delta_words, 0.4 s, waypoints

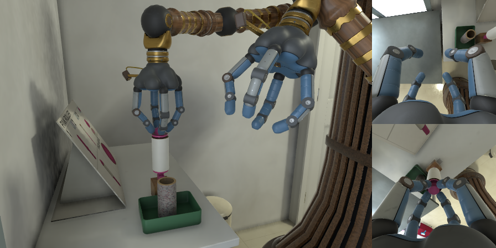R -76 170 683, 0 100 0, 94 0 33, 27, tips 0 -23 178, 22 0 178, -1 24 178, -24 0 178. L 134 93 469, -42 88 -24, -81 -24 54, 78, tips 0 49 179, 48 0 179, 0 -49 178, -49 0 179. Camera 394, 0 23 97, 100 0 0

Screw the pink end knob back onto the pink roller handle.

R right 0 ccw 29 open 11t500494500i506500500m500506500r495500500 L up 1 near 1 open 1t500500500i501500500m500500500r500500500
